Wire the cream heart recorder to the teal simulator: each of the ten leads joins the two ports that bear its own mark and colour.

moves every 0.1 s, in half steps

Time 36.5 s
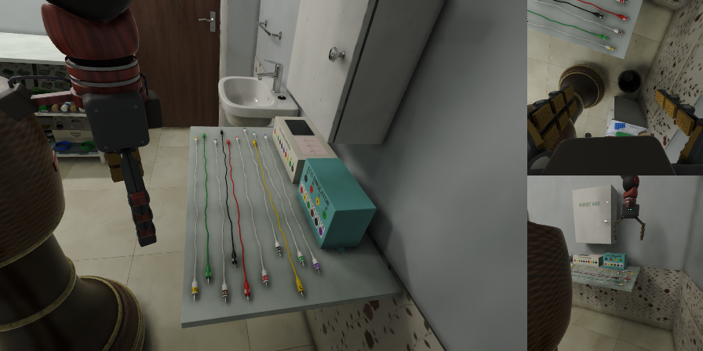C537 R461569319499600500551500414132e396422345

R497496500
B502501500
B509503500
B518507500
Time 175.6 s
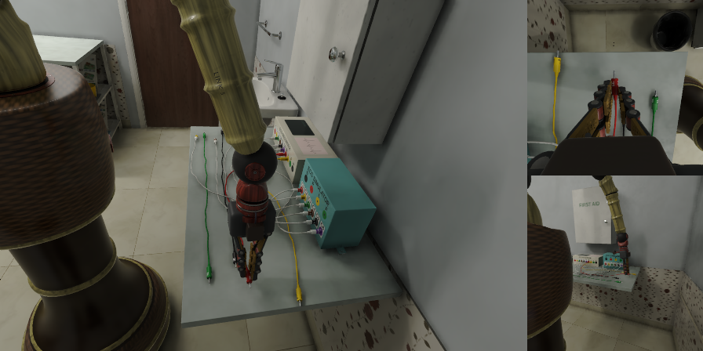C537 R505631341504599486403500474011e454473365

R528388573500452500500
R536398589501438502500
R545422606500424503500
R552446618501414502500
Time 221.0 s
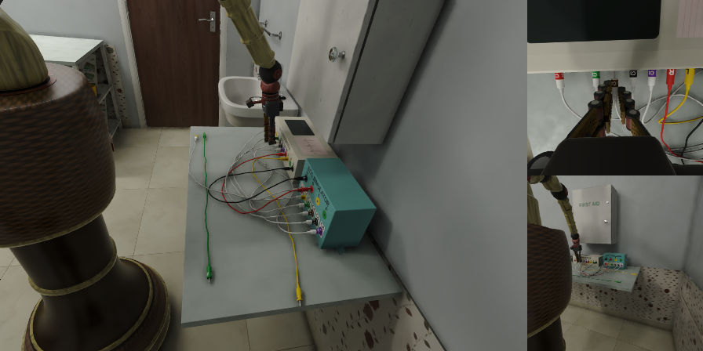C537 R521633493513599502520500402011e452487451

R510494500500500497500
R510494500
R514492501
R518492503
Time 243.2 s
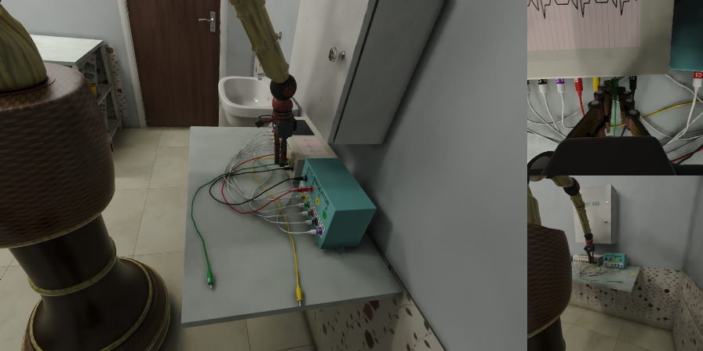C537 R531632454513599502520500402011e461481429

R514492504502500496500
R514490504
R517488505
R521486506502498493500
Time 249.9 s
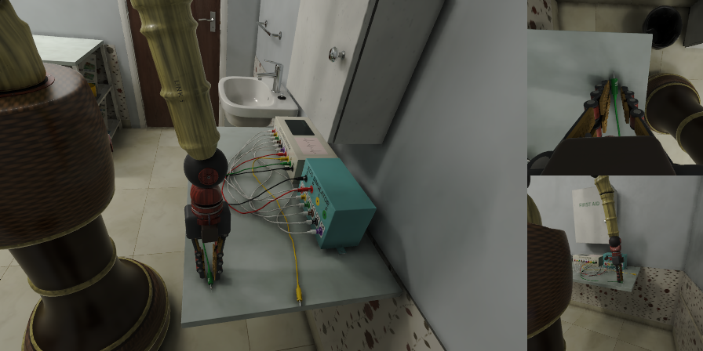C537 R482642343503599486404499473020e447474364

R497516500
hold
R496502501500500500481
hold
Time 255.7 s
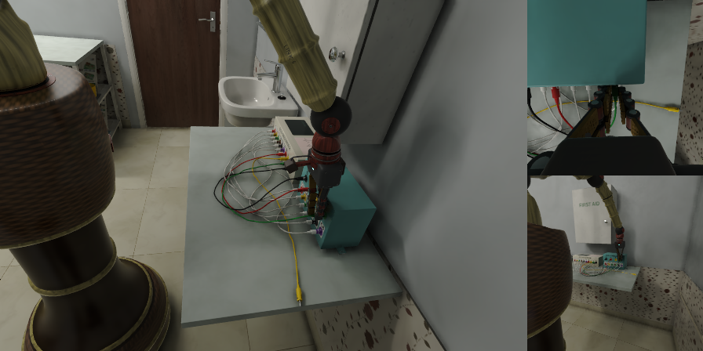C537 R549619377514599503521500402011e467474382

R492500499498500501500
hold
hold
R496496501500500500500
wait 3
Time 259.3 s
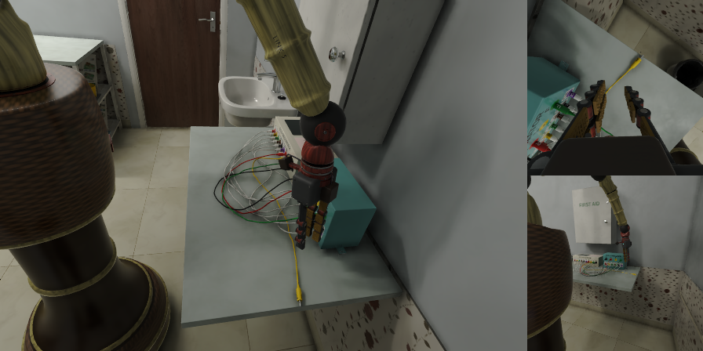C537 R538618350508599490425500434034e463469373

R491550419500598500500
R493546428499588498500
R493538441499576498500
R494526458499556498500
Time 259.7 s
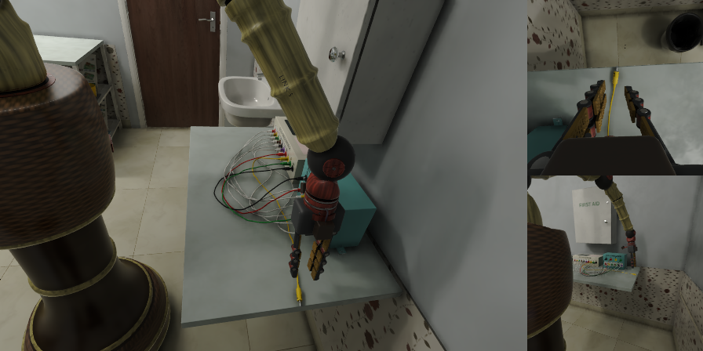C537 R537627337501599487401499487034e465481366

R496516473499538498500
R496506485497520500500
R496500495
hold
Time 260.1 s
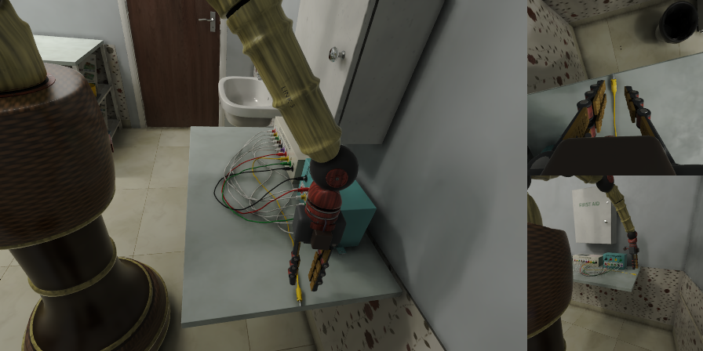C537 R536629334499599486400499500034e466484364

hold
hold
R498512504502500499485
R499530508
R498544510500498500500
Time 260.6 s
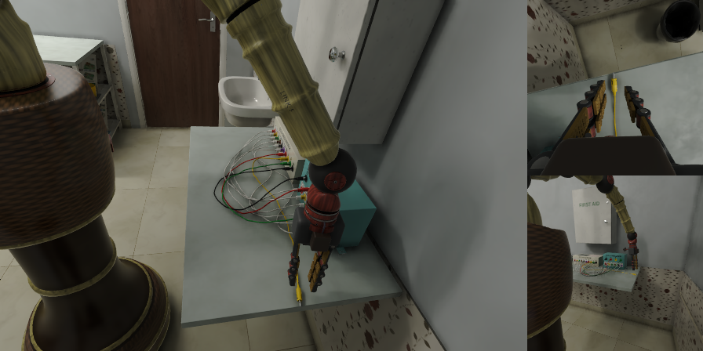C537 R537631334500599486400500500034e467487364

R499544511
R498540507
R497532505
R498522501
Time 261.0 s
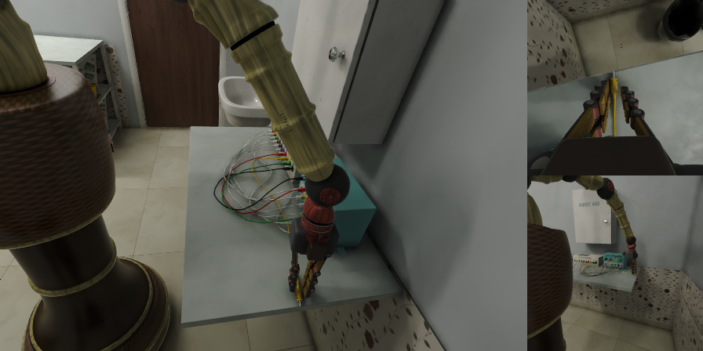C537 R537641336499599486400499499019e468494364

R498514501
R497506500
hold
hold
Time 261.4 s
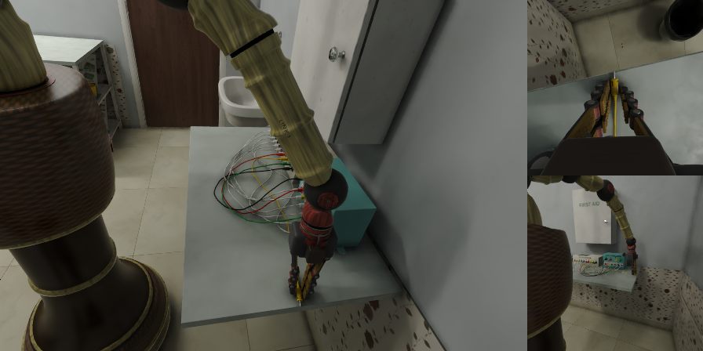C537 R537643336500599486400500499019e468496364

R496500501500500500482
hold
hold
hold
hold
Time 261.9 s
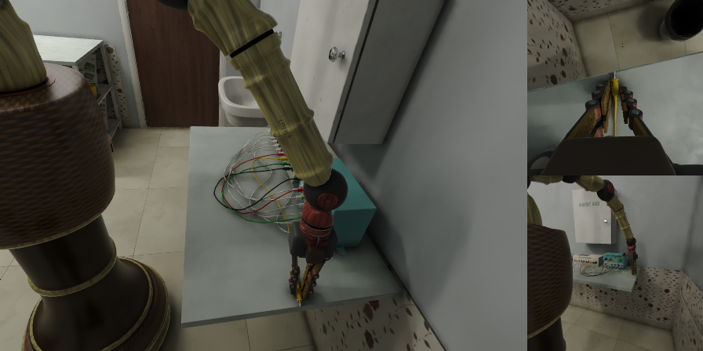C537 R537643336500599486400500499014e468496364

hold
hold
hold
hold
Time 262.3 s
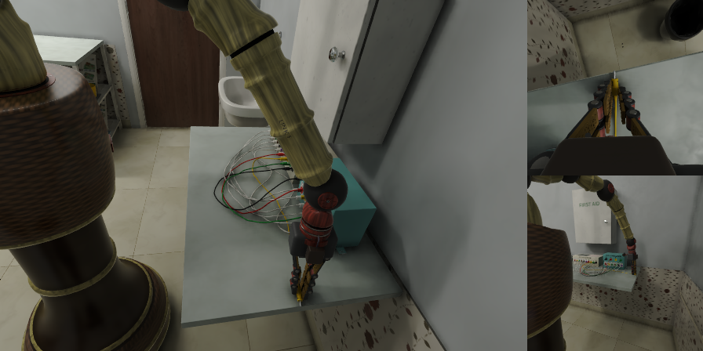C537 R537643336500599486400500499011e468496364

hold
R495474507
R494446515500494500500
R498412533500478500500
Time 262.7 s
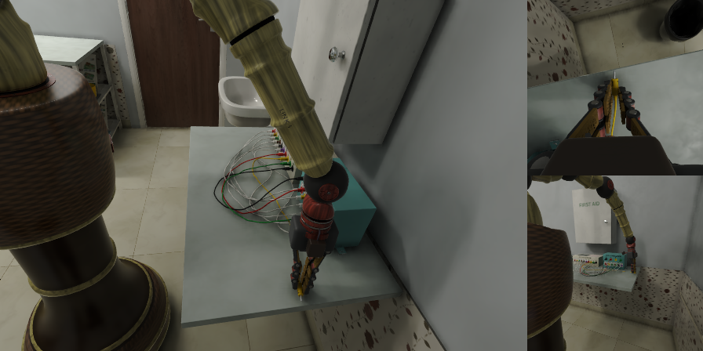C537 R537637338501599486400500496011e468492365

R494396549498460501500
R494392569498438501500
R493398583501420502500
R492418592501408502500
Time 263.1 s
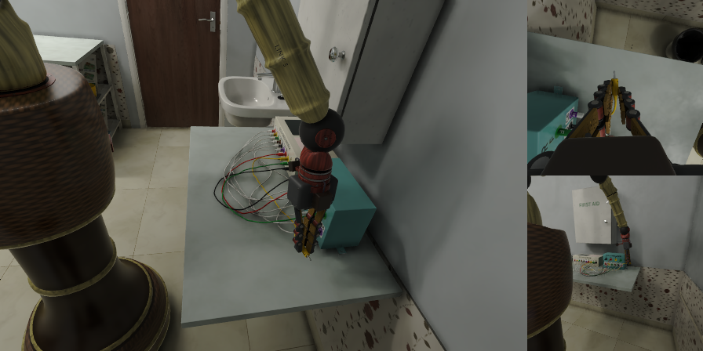C537 R536619350506599487409500459011e463472373

R493440593501404502500
R492468594500404503500
R493484596501404502500
R492496594500404500500
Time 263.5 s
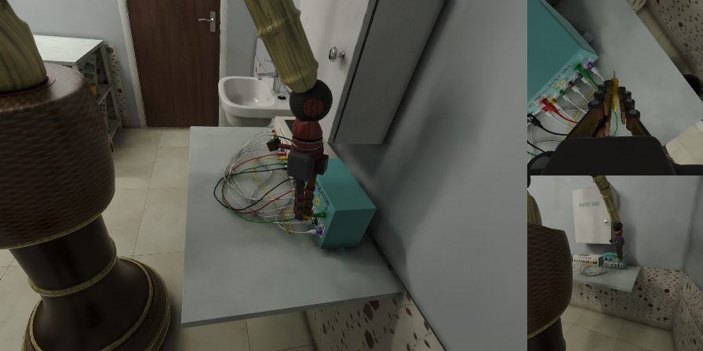C537 R535612371512599494460499408011e460462381

R492500589502408499500
R495504579502420499500
R502506566502436499500
R511516548500456500500
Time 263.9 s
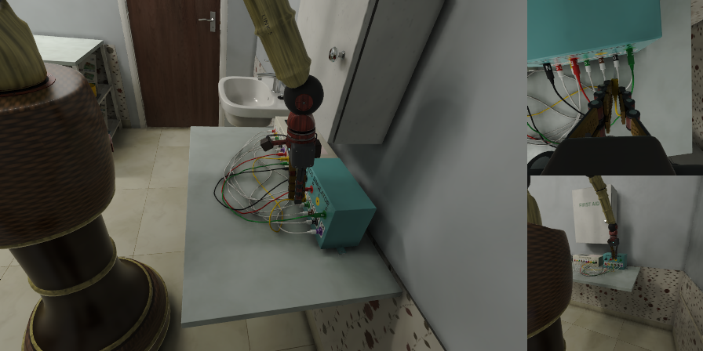C537 R534613384514599500507499400011e460462387

R517524530500472500500
R520528518
R518524509502496499500
R508512504
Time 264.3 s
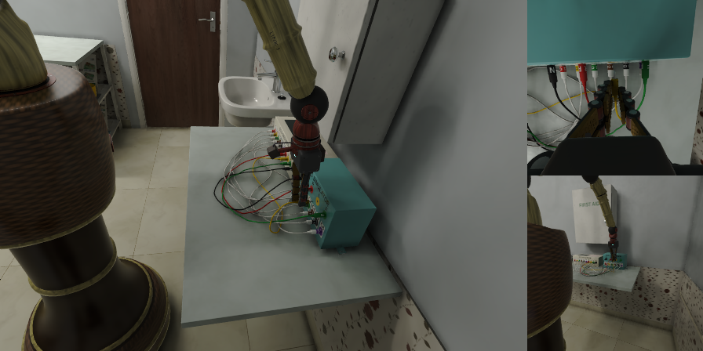C537 R539619389513599502519500402011e463468389

R501500502
hold
hold
hold
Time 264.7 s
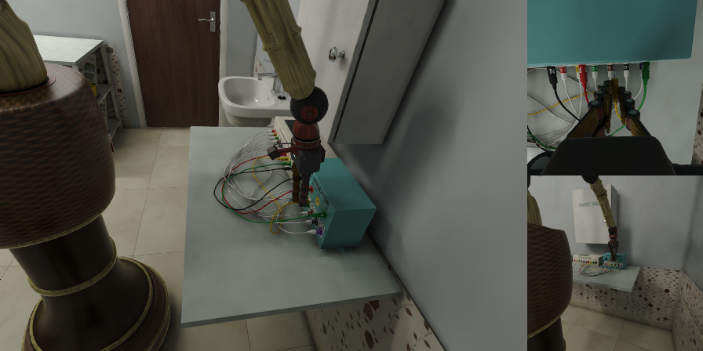C537 R539619389514599502519500402011e463468389

R500498500500498500500
R504496502
R507496502500498500500
R508494504
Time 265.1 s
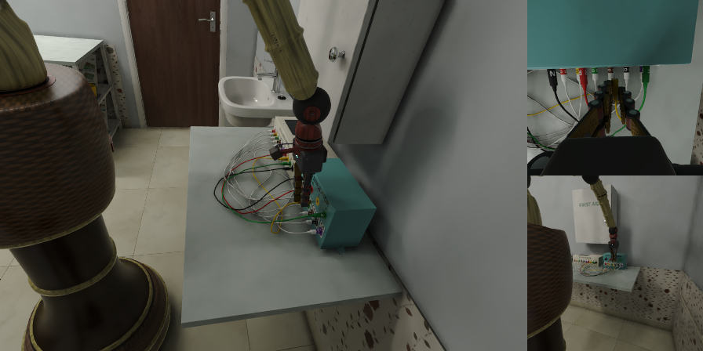C537 R540619389513599503520500402011e464469389

R508496504
R510494502
R510494502
R510494502
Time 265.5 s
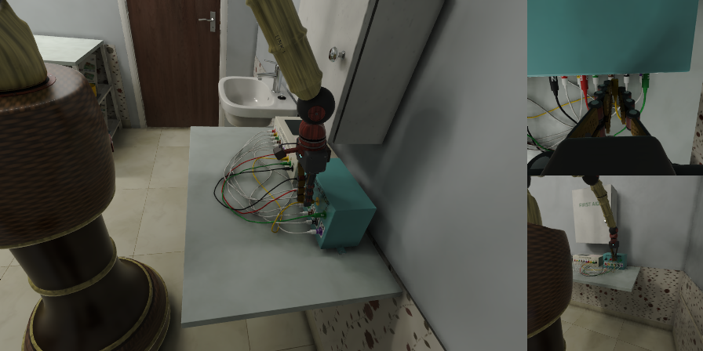C537 R543619389513599503521500402011e465470389

R510494502
R511494501500500497500
R514492501
R514490501499500496500
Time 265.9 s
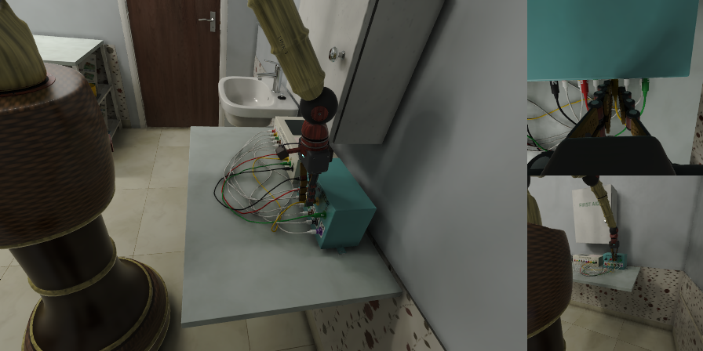C537 R544619390513599503521500402011e465472390

R514488501
R517486502499500493500
R520486502
hold
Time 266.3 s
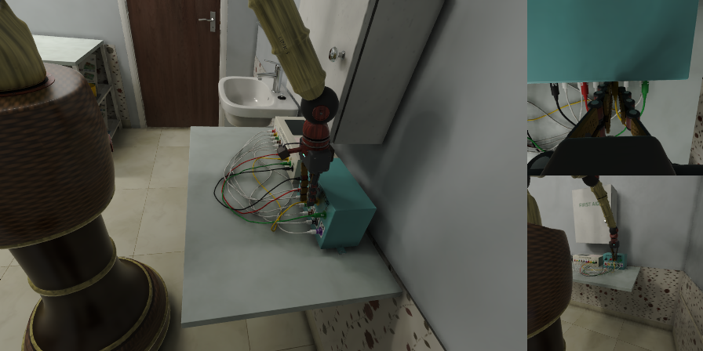C537 R545619390514599502521499402011e465472390

hold
hold
R500492500500500497500
R492498499500500500500
hold
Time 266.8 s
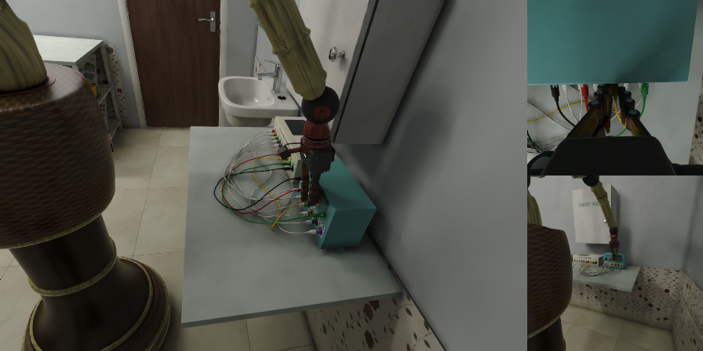C537 R546619390514599502521499402011e465472390

R492500499
hold
hold
R496496501500500500500
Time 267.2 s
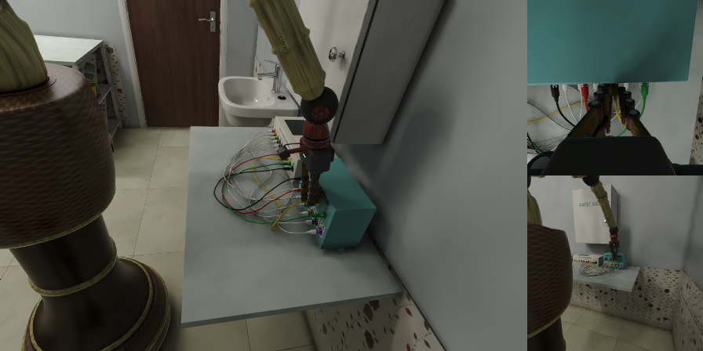C537 R546619390515599502521499402011e465471390

hold
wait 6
R496496501500500500510
R496496501500500500508
hold
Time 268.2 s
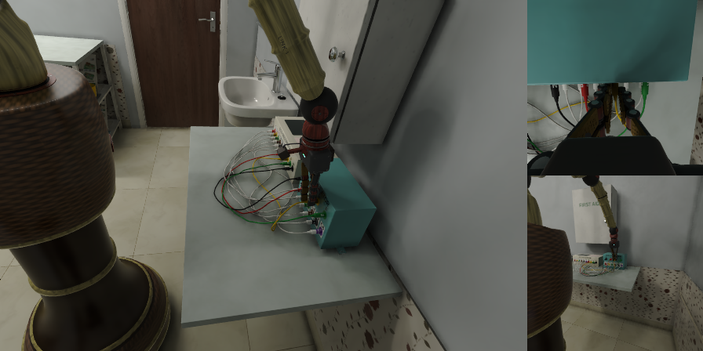C537 R545619390515599502521499402011e465471390

hold
hold
hold
hold
hold
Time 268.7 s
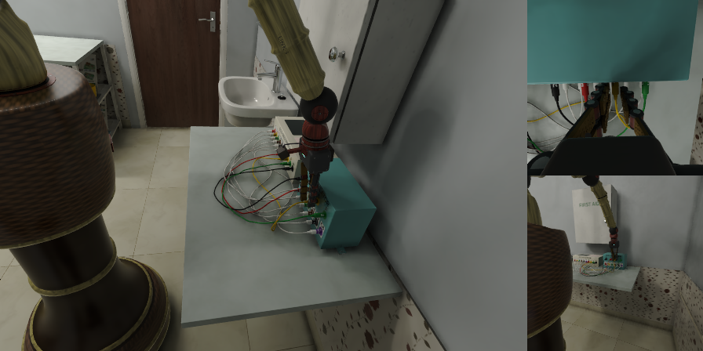C537 R545619390515599502521499402019e465471390

R485470497500500503500
R469444494500500503515
R443416487
R412412484498500501540
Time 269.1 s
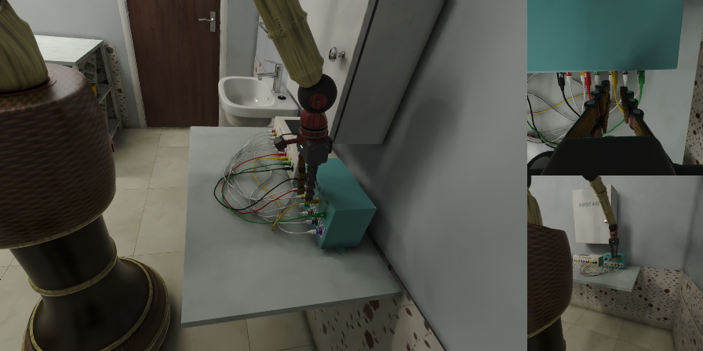C537 R542613389514599502521499402019e461462389

R390418479498500501540
R375438476498500501540
R365458473500500503540
R362466473500500503540
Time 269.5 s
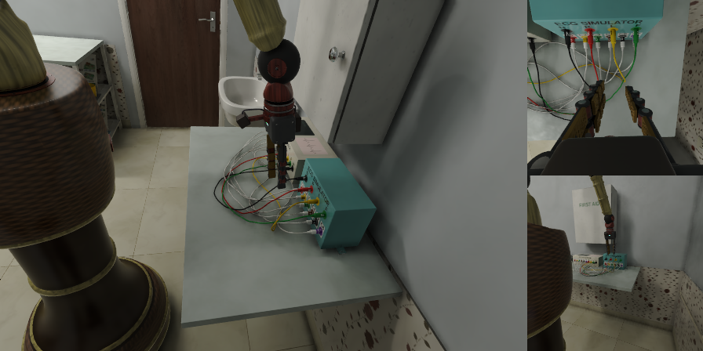C537 R516597384514599502521498402042e446443387

R362468473500500503540
R364468472500500503540
R376472475
R394476481
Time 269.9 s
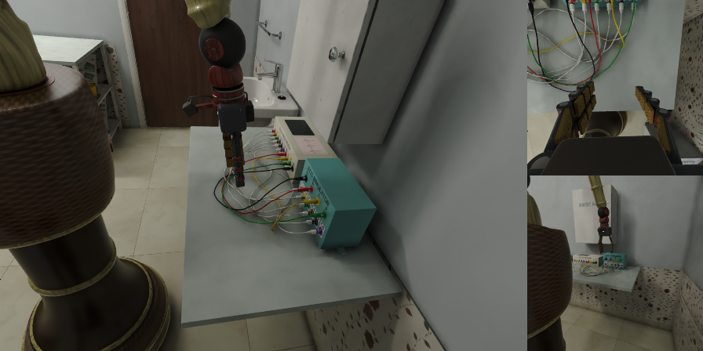C537 R490592379514599502521499402078e431431384

R422482486
R446488490
R472494494
hold
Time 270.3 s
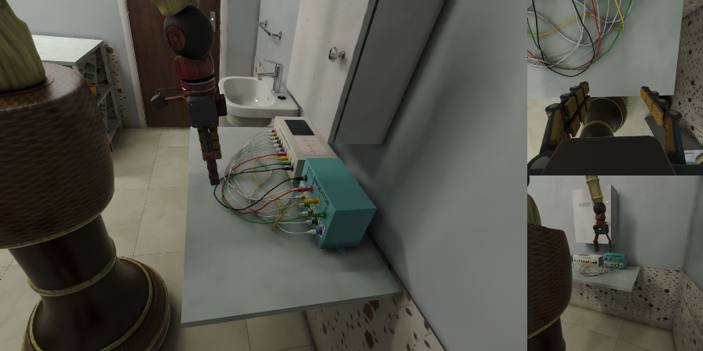C537 R479589377513599502521499402091e424427383

hold
hold
hold
hold
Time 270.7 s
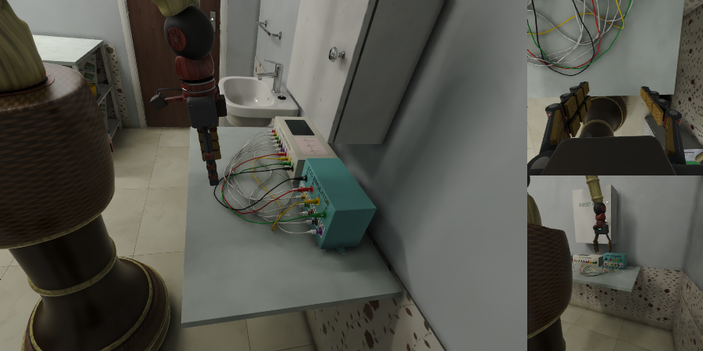C537 R479589377513599502521499402091e425427383

hold
hold
hold
hold
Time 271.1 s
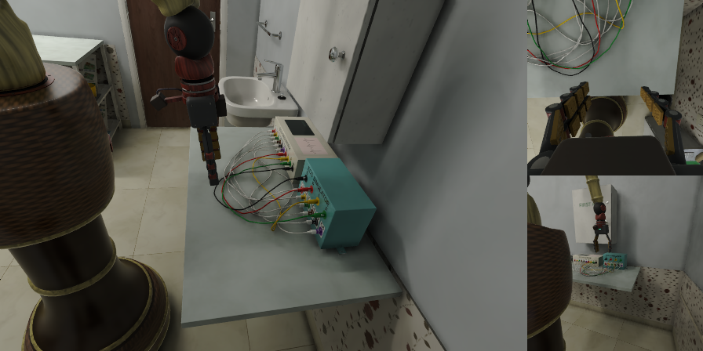C537 R479589376513599502521499402091e425427383

hold
hold
hold
hold
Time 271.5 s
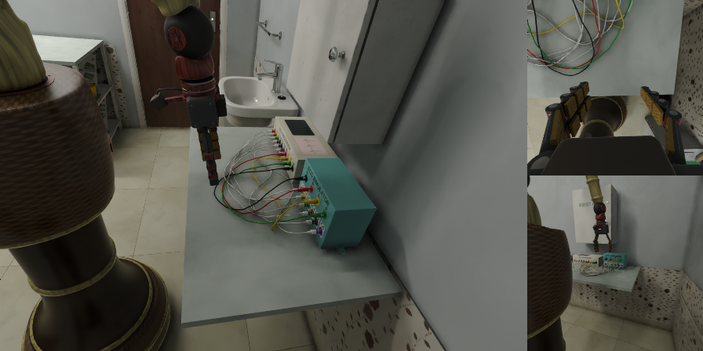C537 R479589376513599502521499402091e425427383

done
